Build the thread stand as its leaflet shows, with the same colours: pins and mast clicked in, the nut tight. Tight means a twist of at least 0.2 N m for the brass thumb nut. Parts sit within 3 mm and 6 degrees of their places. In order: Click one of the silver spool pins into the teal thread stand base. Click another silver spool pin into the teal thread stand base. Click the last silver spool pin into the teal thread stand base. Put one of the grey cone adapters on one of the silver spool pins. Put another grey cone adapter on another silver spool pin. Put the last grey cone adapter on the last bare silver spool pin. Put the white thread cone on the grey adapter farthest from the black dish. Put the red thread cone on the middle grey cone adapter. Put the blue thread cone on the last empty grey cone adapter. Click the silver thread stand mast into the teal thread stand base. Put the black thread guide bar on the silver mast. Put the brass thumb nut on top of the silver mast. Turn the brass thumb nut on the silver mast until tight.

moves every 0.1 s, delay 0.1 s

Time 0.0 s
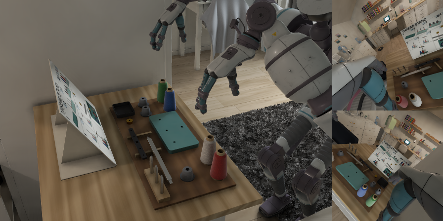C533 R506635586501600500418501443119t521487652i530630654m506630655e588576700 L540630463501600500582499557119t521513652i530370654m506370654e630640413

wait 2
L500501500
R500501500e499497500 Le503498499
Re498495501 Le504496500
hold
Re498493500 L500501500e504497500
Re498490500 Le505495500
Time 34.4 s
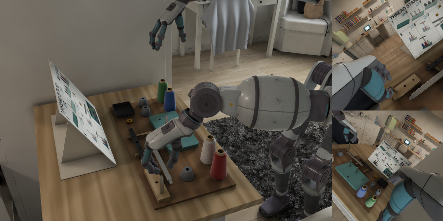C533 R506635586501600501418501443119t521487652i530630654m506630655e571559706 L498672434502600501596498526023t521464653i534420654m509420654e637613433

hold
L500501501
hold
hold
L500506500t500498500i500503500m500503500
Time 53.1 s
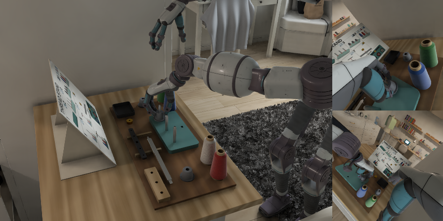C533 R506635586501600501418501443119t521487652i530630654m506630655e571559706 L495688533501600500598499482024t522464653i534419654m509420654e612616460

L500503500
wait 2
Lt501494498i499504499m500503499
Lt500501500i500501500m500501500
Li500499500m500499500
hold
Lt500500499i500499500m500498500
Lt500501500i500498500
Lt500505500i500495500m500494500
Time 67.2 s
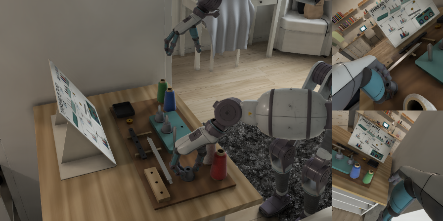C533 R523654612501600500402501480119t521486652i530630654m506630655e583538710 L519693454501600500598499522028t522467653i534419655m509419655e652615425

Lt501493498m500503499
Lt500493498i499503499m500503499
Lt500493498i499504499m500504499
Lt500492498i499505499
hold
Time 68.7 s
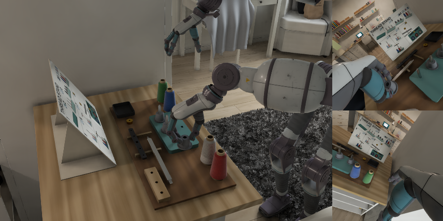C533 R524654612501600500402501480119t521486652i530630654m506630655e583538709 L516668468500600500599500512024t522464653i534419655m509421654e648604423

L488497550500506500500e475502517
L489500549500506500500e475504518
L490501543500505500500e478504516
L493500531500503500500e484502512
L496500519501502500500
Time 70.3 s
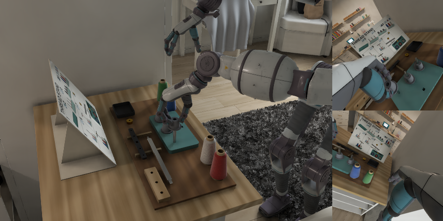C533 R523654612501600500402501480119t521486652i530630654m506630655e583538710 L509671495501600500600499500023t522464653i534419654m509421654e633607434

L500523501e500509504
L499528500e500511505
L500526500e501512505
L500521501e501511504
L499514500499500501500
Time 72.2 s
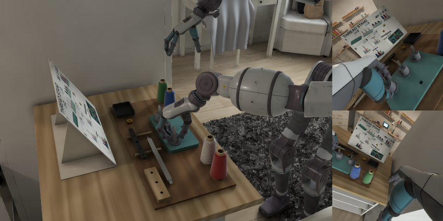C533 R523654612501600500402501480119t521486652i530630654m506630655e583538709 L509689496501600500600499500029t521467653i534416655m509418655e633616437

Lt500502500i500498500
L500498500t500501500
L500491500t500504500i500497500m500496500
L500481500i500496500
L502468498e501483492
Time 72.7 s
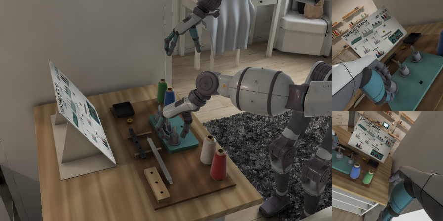C533 R523654612501600500402501480119t521486652i530630654m506630655e583538710 L509687496500600500600500500040t521472653i534412655m509412655e633615437

L508461494500499500500i500499500e505479487
L520466485500497500500t500504500i500497500m500497500e517482480
L532480476501495499500t500506500i500495500m500495500e529490475
L538488470501494499500t500505500e536493474
L540490469500494499500e539494475
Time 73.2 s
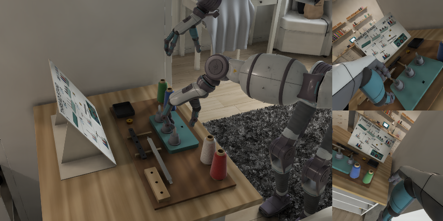C533 R523655612501600500402501480119t521486652i530630654m506630655e583538710 L517672490500600500600500504051t521478653i534406655m509406655e640607429

L540491470500494499500e540494477
L538493472500495499500e539494479
L530493478500496499500e531494484
L521495484500497499500e521495490
L510498492
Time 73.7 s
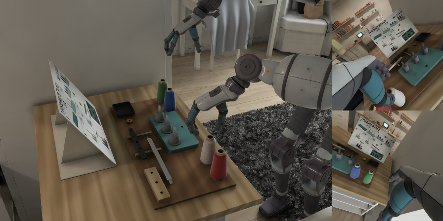C533 R523654612501600500402501480119t521486652i530630654m506630655e583538709 L536667475500600500599500514056t521480653i534404655m509404655e660605417

hold
hold
hold
L500507500t500497500i500502500m500502500
L500515500t500498500i500501500m500501500
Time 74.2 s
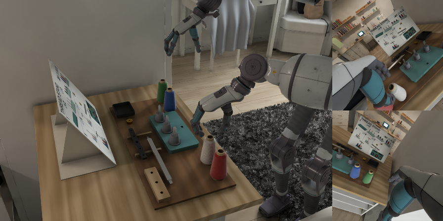C533 R523654612501600500402501480119t521486652i530630654m506630655e583538710 L539666473501600500599499515056t521480653i534404655m509404655e663604416

L500522500t501494500i500502500m500502500
L499523499t500499500
L499522500t500499500
L500517500t500493499i499504499m500504499e500506502
L501510500t500499500i500502500m500502500
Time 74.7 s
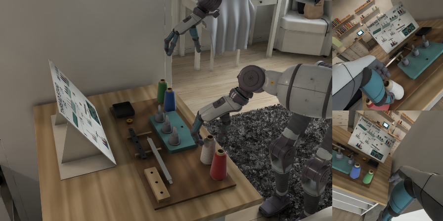C533 R523654612501600500402501480119t521486652i530630654m506630655e583538709 L539676473501600500599499515050t521476653i534406655m509406655e663609418

L500504500t500498500i500502500m500502500
L500501500t500503500
Lt500500501m500501500
Lt500497500i500504500m500504500
Lt500496500m500505500
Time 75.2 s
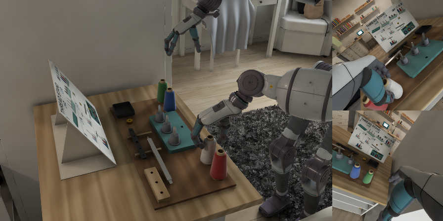C533 R523654612501600500402501480119t521486652i530630654m506630655e583538709 L539679473501600500599499515045t521474653i534409654m509409654e663610418

Lt500495500i500504500m500505500
Lt500496500i500504500m500505500
Lt500501500i500504500m501500500
Lt500499500i500499500m500501500
Lt500492499i500501500m500503499
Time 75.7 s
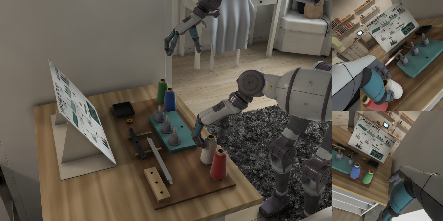C533 R523654612501600500402501480119t521486652i530630654m506630655e583538710 L539679473501600500599499515036t521471653i534415655m509414655e663610418

Lt501487497i499504499m500506498
Lt501491498i499504499m500504498
Lt501491498i499505499m500506498
L500498500t501490498
L500490500
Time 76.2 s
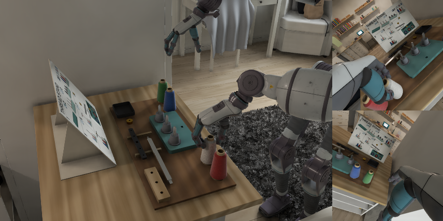C533 R523654612501600500402501480119t521486652i530630654m506630655e583538709 L539679473501600500599499515034t522468653i534414654m509415654e663610418

L499480501
L496469503500501500500
L492462507500502500500t500489498i499505499e489480498
L485455512500504500500t501487497i499506498m499507498e482476500
L478456517500505500500t501486497i499507499e474478505
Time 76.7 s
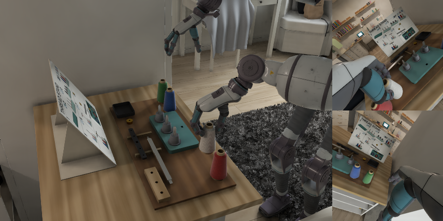C533 R523654611500600500402501480119t521486652i530630654m506630655e583538709 L536665475500600500599500513033t522468653i533414654m509415654e661605417

L469469524500505499500t501485497m500508498e465485512
L462482530500505499500t501484496i499508498e458492519
L458493533500505500500e456497524
L458497532500505501500e458499525
L466499526500504501500
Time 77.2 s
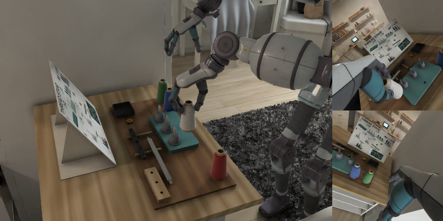C533 R523654612501600500402501480119t521486652i530630654m506630655e582539710 L518653489501600500600499504033t522468653i533415654m509415654e642598424

L477500518500503501500
L489499508
L497499502
hold
L500500500
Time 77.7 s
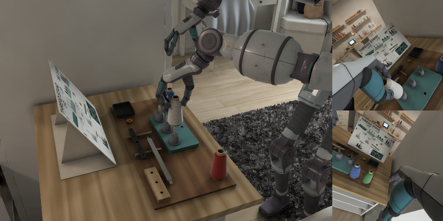C533 R523654612501600500402501480119t521486652i530630654m506630655e583538709 L509653496501600500600499500033t522468653i533415654m509415655e631598432

L500502500
L499510500
L498520499499500500500
L499529499
L499533500e500514505
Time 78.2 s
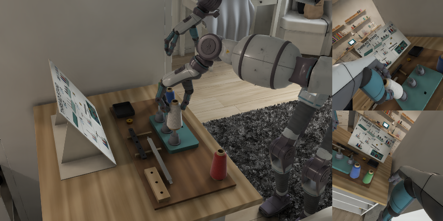C533 R523654612501600500402501480119t521486652i530630654m506630655e583538709 L509659496501600499600499500033t522468653i533415654m509415654e631600432

L500532500e501512504
L500526500500500500500
L501521500
L500515500
L500507500
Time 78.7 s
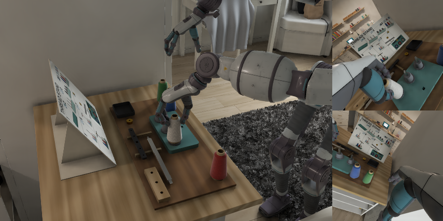C533 R523654612501600500402501480119t521486652i530630654m506630655e583538710 L509673496501600499600499500033t522468653i533415654m509415654e632607435

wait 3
Lt500492499i500504500m500505499
Lt500501500i500501500m500501500
Li500499500m500499500
hold
Lt500500499i500499500m500499500
Lt500501500i500499500m500499500
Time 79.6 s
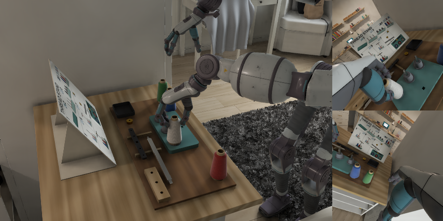C533 R523654612501600500402501480119t521486652i530630654m506630655e583538710 L509674496501600499600499500036t522470653i534413655m509413655e632608435

Lt500505500i499495500m500494500
L500501500t500507501i499493500m500494500
Lt500505500i500495500
Lt500502500i500499500m500499500
L500495500t500502500i500499500m500498500
L500486500t500504500i500497500m500496500
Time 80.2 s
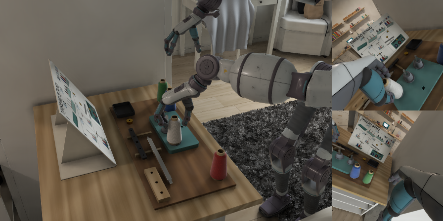C533 R523654612501600500402501480119t521486652i530630654m506630655e583538710 L509674496501600499600499500049t521476653i533406655m509407655e632608435

L501474499500499500500t500504500
L504463496500498500500e501479492
L511464487500497500500
L522476474500495500500
L531492466500494499500
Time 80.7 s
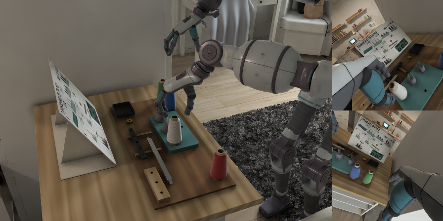C533 R523654612500600500402500480119t521486652i530630654m506630655e583538710 L511660493500600499600500503056t521480653i533404655m509403655e634601431

L533498461500494499500e537497475
L533499461501494500500e539495476
L534501461501494500500e540496478
L534500461500494499500
L534501462500494499500
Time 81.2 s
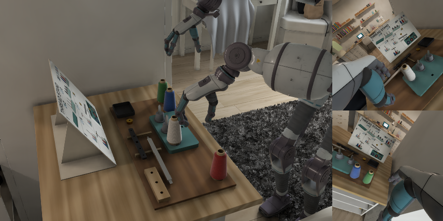C533 R523654611501600500402501480119t521486652i530630654m506630655e583538709 L528658474500600500599500514056t521480653i533404655m509403655e654599419

L531505464500494499500
L528513467500494499500e534501489
L521519475500494500500e526503493
L512520485500496500500
L506515494500498499500
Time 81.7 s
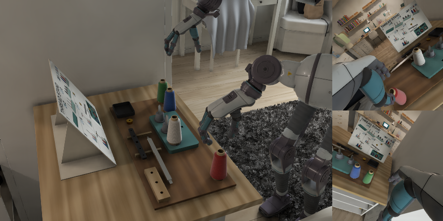C533 R523654611500600500402501480119t521486652i530630654m506630655e583538709 L543662456500600500597500525056t521480653i533404655m509403655e673600412

L502508498
L500502499500499500500
L500500500
hold
L500504500t500496500i500503500m500504500
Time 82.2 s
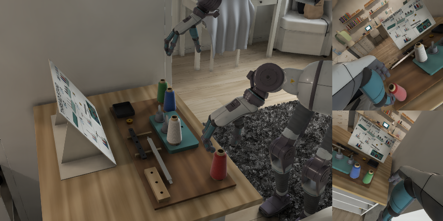C533 R523654612501600500402501480119t521486652i530630654m506630655e583538709 L545667454501600500596499527056t521480653i533404655m509403655e674602412

L499511501t500495500i500505500m500505500
L499519501t500499500i501500500m500501500
L500523501t500495500i500502500m500502500
L500523500t500499500
L500520500t500497500m500503500e500507502
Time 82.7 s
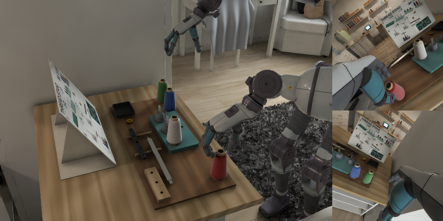C533 R523654612501600500402501480119t521486652i530630654m506630655e583538709 L545673455501600500596499527049t522476653i534406655m509407655e674605413

L500514500t500501500i500501500m500501500
L500506500
hold
hold
Lt500497500i500503500m500504500
Lt500495500i500505500m500505500
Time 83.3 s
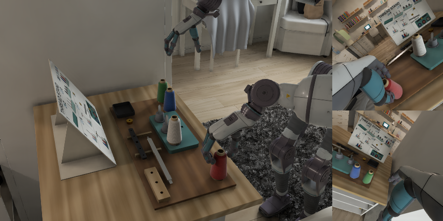C533 R523654612501600500402501480119t521486652i530630654m506630655e583538709 L545679455501600500596499527046t521475653i533409655m509409655e674608414

Li500505500m500505500
Lt500496500i500505500m500506500
Lt499500500i500505500m500500499
Lt500501500i500505500m500499499
Lt500499500i500500499m500502500
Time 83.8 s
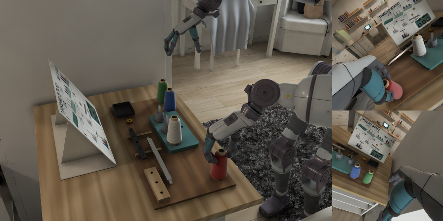C533 R523654612501600500402501480119t521486652i530630654m506630655e583538709 L545679455501600500596499527036t522472653i534416655m509414655e674608414

Lt501492498i500502499m500505499
Lt501486497i499504499m500507498
Lt501489498
Lt501489498i499505499
L500495500
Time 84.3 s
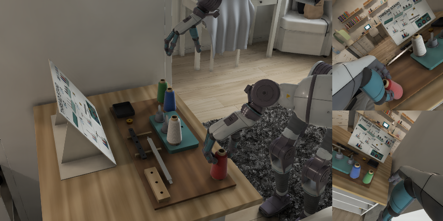C533 R523654612501600500402501480119t521486652i530630654m506630655e583538709 L545679455501600500596499527034t522470653i533417654m509415654e674608414

L500485500m500507498
L498473502500501500500t500488498
L495463506500503500500t500487498i500506499
L493456511500504500500t501485497m499508498e490478497
L490449514500504500500t501484496i499507498m499509497e487474497
